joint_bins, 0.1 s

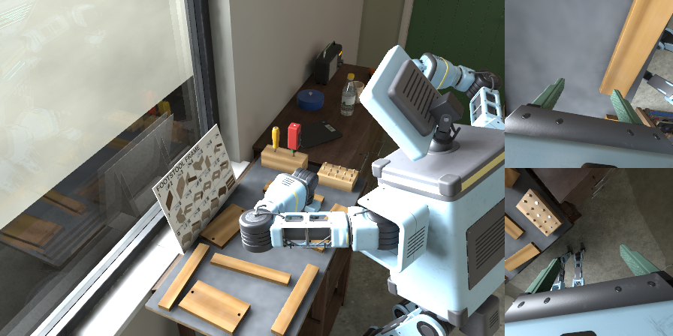R joints 124 60 -86 112 105 -104 54, 418 -303 1137, -1 0 -100, 0 -100 0, 110. L joints 100 51 -97 124 78 -83 5, 382 208 917, 1 1 -100, -94 -35 -1, 86. Torso joints 470. Base. Camera -410 1015 2078, 62 -47 -62, -62 -78 -4

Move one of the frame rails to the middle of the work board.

127 128 127 128 127 129 128 255 125 115 128 126 127 126 138 200 129 128 128 128
